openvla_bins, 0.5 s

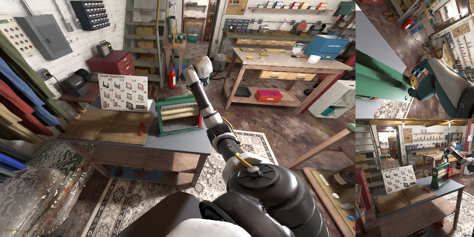R 147 -167 735, 27 67 69, -3 -71 70, 39, tips 12 19 124, 24 74 125, 6 73 125, -10 41 59, -22 40 53. Base. Head -35 43. Camera 674, 2 -70 -71

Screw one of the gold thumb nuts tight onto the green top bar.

128 128 128 128 97 97 100 129 129 128 128 127 128 128 128 128 128 129 131 128 128 132 128 128 128 128 128
